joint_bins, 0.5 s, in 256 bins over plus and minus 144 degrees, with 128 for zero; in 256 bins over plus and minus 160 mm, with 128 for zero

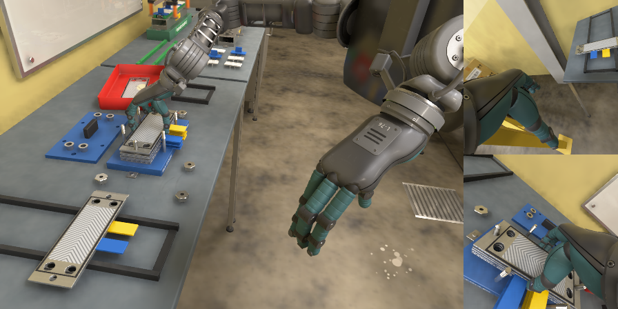R joints 74 69 -85 117 42 -86 92, 522 -361 57, -1 -4 -100, 77 -64 1, 70, tips 16 4 124, 24 90 125, 6 90 125, -10 43 56. L joints 59 57 -40 126 58 -98 52, 496 235 229, 0 0 -100, -100 0 0, 96, tips 15 12 123, 21 -106 124, 4 -106 125, -12 -107 122. Torso joints 262. Base. Camera 792 433 533, -46 -69 -56, -85 53 5

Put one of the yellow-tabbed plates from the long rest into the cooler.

128 128 128 128 128 128 128 149 126 113 129 128 136 128 128 135 129 128 128 128 128 128 128 128 128 128 128 255 128 128 128 128 128 128 128 128 128 128 128 128 128 128 128 128
